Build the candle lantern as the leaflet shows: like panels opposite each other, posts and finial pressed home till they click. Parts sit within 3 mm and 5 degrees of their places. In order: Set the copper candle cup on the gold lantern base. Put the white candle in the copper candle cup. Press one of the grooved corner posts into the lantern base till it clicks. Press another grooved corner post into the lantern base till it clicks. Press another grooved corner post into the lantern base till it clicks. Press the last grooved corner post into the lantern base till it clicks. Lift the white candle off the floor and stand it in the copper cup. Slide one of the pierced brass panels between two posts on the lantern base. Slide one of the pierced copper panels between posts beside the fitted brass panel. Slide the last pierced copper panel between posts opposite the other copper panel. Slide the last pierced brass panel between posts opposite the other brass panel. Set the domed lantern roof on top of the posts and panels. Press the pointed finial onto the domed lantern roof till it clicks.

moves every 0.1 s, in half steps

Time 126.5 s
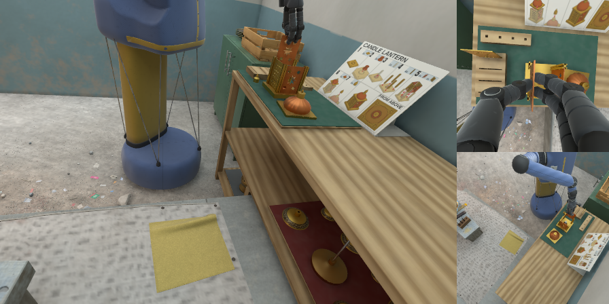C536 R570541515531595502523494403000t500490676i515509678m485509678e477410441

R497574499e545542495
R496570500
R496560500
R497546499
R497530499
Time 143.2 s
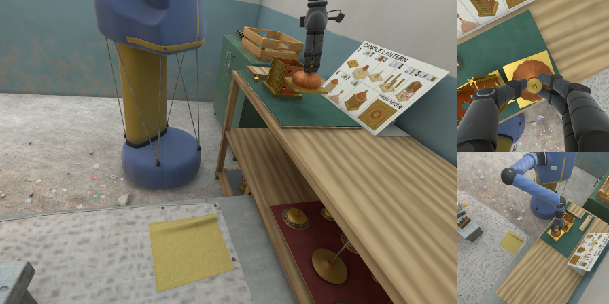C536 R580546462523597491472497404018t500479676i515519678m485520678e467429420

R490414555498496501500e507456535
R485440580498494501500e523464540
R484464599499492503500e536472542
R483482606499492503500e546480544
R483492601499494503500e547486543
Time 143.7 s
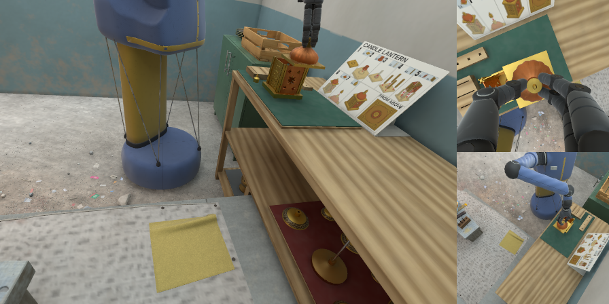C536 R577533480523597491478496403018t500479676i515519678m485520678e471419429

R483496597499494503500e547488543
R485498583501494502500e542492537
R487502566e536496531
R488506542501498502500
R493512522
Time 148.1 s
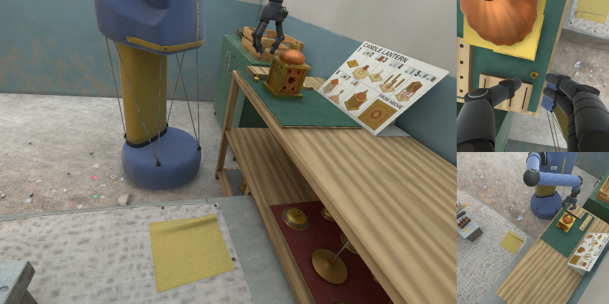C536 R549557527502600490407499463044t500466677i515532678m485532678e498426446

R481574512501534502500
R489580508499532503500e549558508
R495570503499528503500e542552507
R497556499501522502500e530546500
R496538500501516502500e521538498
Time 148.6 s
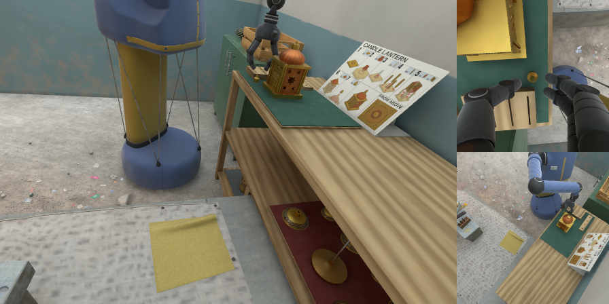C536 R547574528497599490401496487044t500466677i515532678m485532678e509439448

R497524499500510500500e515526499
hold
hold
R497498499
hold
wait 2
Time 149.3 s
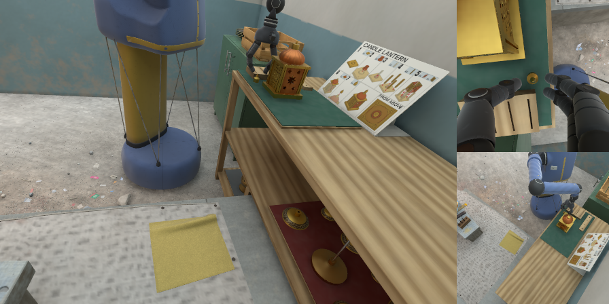C536 R547578528497599490400496492044t500466677i515532678m485532678e511442448

R498512501t500501500i500499500
R497526499t500507498i500495499m500496499
R499538498t500504500i500496500m500497500
R499540498t500506499i500495499m500496500
R497532499t500512497i500490498m500490498
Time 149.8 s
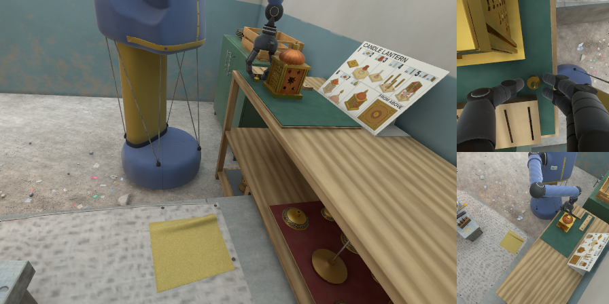C536 R547586528496599490400496492034t500472676i515528678m485528678e514447448

R496520500t500502500i500498500m500499500
R496510500t500497501i500501501
Rt500493502
hold
hold
Rt500504500i500496500m500497500
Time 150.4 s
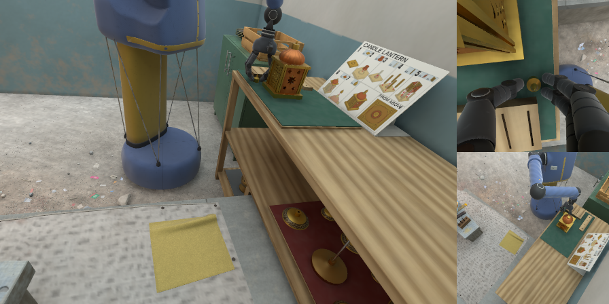C536 R547588528497599490400496492034t500471676i515527678m485528678e515450448

Ri500495500m500496501
Rt500505500i500495500
Rt500505500i500495500m500496500
Rt500504500i500495500m500494500
Rt500505500i500495500
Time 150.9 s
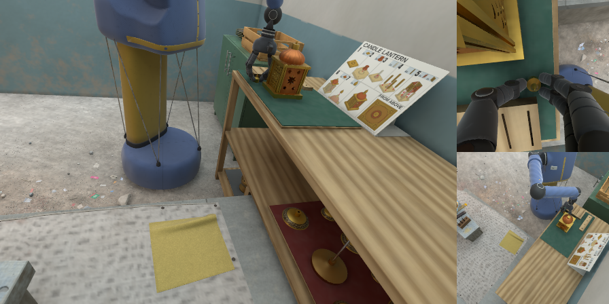C536 R547588528497599490400496492022t500477677i515520678m485522678e515450448

Rt500499500i500499500m500495500
Rm500498500
Rt500509497i500493497m500494498
Rt500518493i500487495m500489495
R498496501i500487495m500489495
R497478499500496500500m500489496
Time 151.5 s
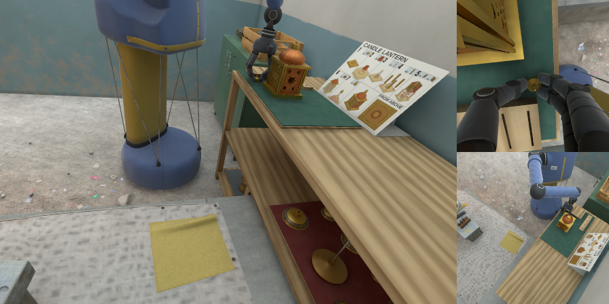C536 R547588528497599490400496492017t500480676i515518678m485519678e515450448

R497458499500488500500i500487496
R497434499502480499500e472452499
R497416499502472499500t500516494i500487495m500488495
R499404498501468502500t500518493i500485494m500486495
R502404495501466502500t500520492i500483494m500484494
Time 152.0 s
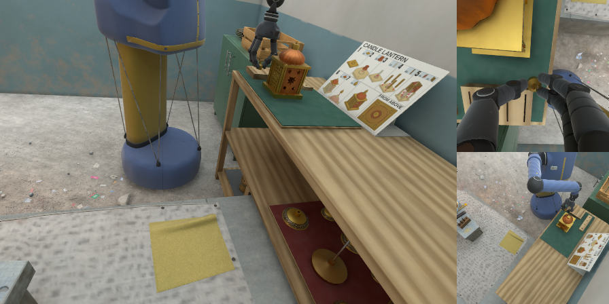C536 R547570528499600491404496471016t500480676i515518678m485519678e507436447

R511406487501464502500t500521491i500483493e454442495
R518412479501466502500m500484494e454448495
R528420472500466500500e459458495
R538424464500464500500e463464494
R543430457500466500500e469470496
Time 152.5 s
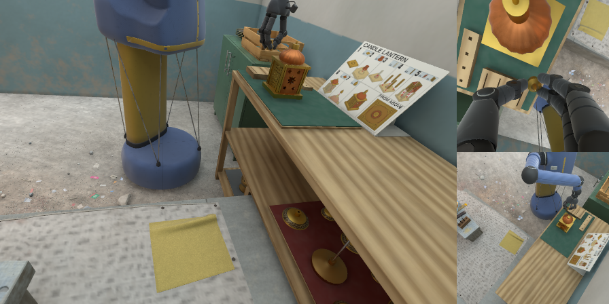C536 R554547522501600491419496441016t500480676i515518678m485519678e493421445

R550434453500466500500e472474499
R553436450500464500500e477476503
R551438451498466501500
R547442455499468498500
R540454463499472498500
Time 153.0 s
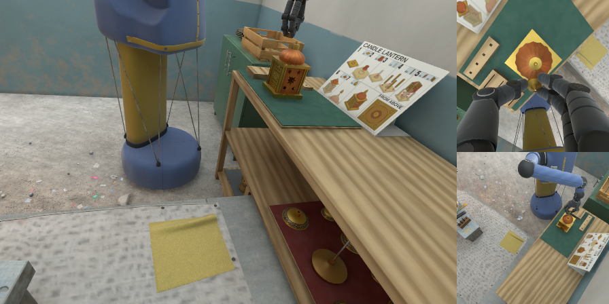C536 R568530509503600493442496419016t500480676i515518678m485519678e485413445

R531476468499474498500
R524500476497476499500
R511512487497484499500
R501514497499492498500
R497508499
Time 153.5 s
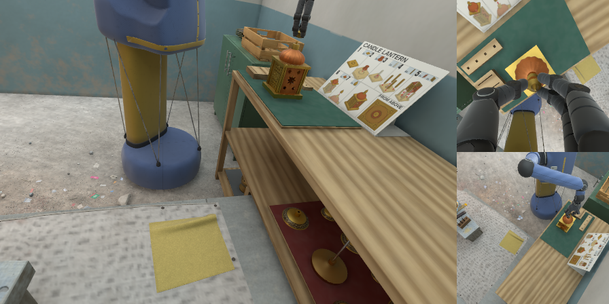C536 R574530504505600492457495410016t500480676i515518678m485519678e485413445

hold
hold
hold
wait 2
R495498498
hold
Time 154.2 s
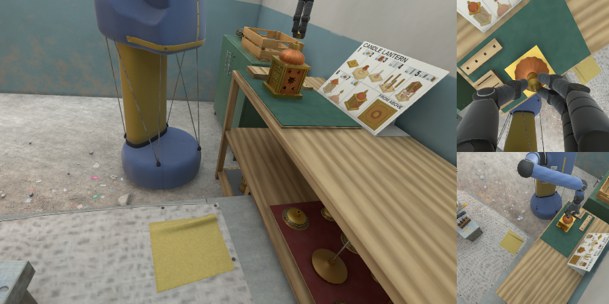C536 R574530504505600492458495410016t500480676i515518678m485519678e485414444

hold
hold
R498504501499500498500
R496508502498500496500
R496510500
R496506497
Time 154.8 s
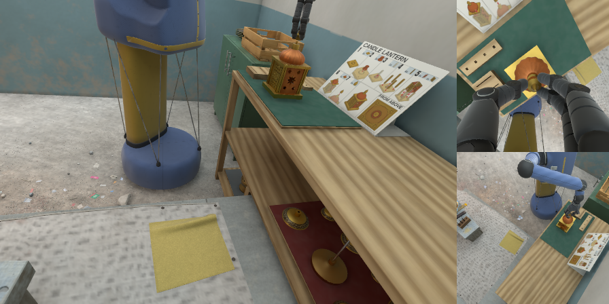C536 R574532504507599492457495410016t500480676i515518678m485519678e485414444

R497506499
R497508499
R496510500
R496512500e509508500
R497514499
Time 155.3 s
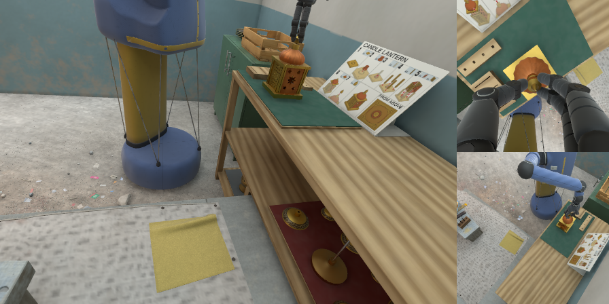C536 R574535504507599492457495410016t500480676i515518678m485518678e486415444

R497514499
R497514499
R496518497
R496518497
R496514497
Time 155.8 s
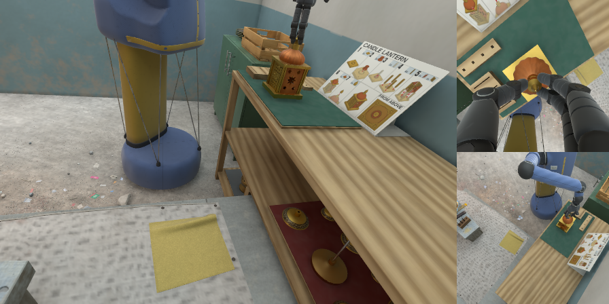C536 R574536504507599491457495410015t500481675i515518677m485518677e487416444

R496508497
R496502497
R496498497
R496496497
R496494497
hold
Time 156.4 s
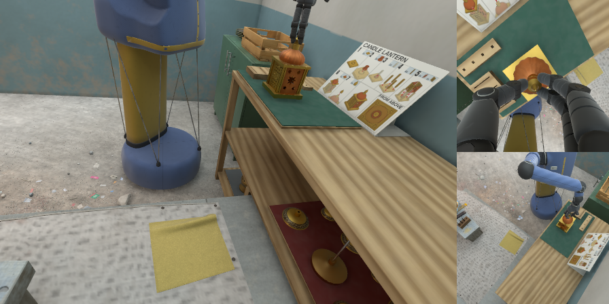C536 R574535504507599492457495410016t500480676i515518678m485519678e486416444

R496496500
hold
Rt500515494i500487496m500487496
Rt500505499i500495499m500496499
R497494499t500499500i500501500m500501500
Rt500498500i500502500m500502500
R497492499t500497499i500503499m500503499
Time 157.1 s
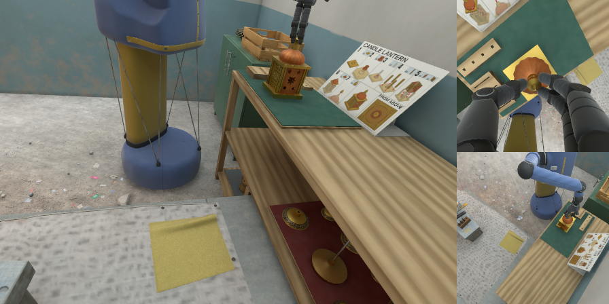C536 R574535504507599492457495410020t500478676i515520678m485521678e486416444

R496478500t500496499i500504499m500504499
R496458500t500487500i500514499m500513499
R496436500t500480501i500520500m500520500e482472514
R491422500t500480501i500521501m500521501
R462424504
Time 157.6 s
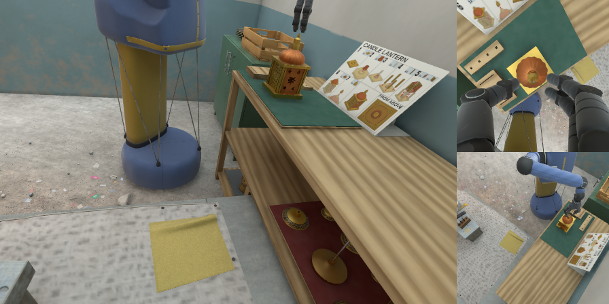C536 R573522504507599492457495410057t500459677i515538678m485539678e481409446

R434440508500500500500i500507500m500507500e449470493
R421456508e437456504
R423468509e440456507
R435474509e457474500
R448482505e471490492
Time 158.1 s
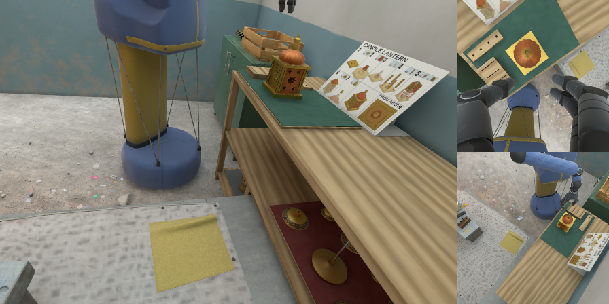C536 R556510507508599491458495410070t500454677i515545678m485546678e464398445

R465490502
R477492503
R488496502
hold
hold
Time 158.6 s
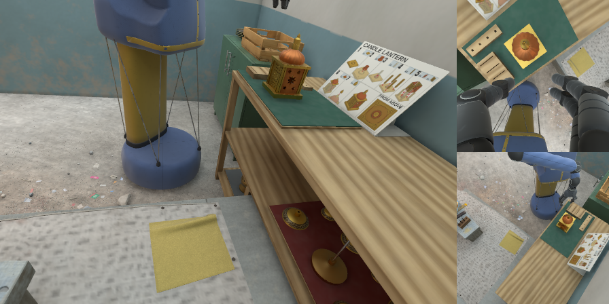C536 R551509507507599492457495410070t500454677i515545678m485546678e460397445

hold
hold
hold
hold
hold
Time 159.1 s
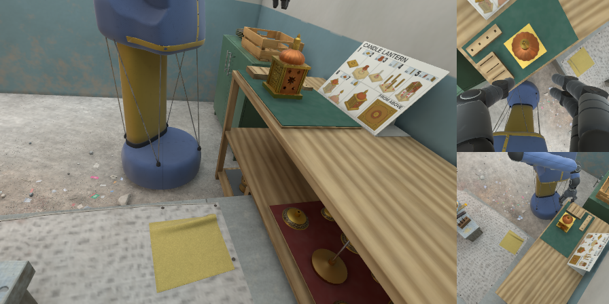C536 R551509507507599492457495410070t500454677i515545678m485546678e460397445

hold
hold
hold
hold
hold
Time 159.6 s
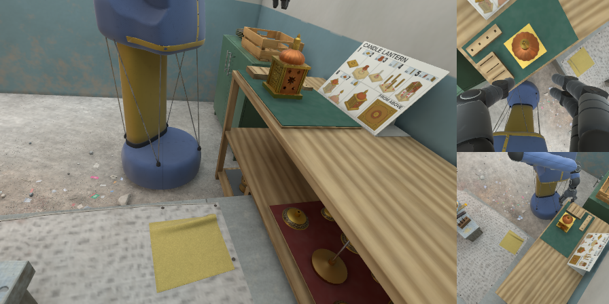C536 R551509507507599492457495410070t500454677i515545678m485546678e460397445

done
